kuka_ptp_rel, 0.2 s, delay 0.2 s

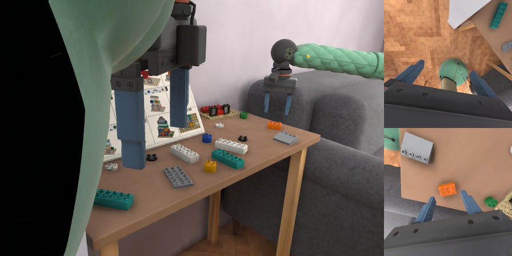R joints 71 68 -68 121 -95 97 119, 643 -368 811, 1 0 -100, 93 37 1, 62. L joints 79 93 -51 141 112 -106 76, 406 433 996, 0 0 -100, 41 -91 0, 110. Torso joints 478. Base. Camera 178 644 1113, 61 -71 -34, -75 -66 3

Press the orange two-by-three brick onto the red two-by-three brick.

R: PTP_REL {A1 0.01, A2 0.04, A3 0.01, A4 0.07, A5 0.01, A6 0.00, A7 0.03}
L: PTP_REL {A1 0.03, A2 0.05, A3 0.03, A4 0.05, A5 0.04, A6 0.01, A7 0.00}
SET_base({forward 0.0, left 0.0, turn_left -0.05})
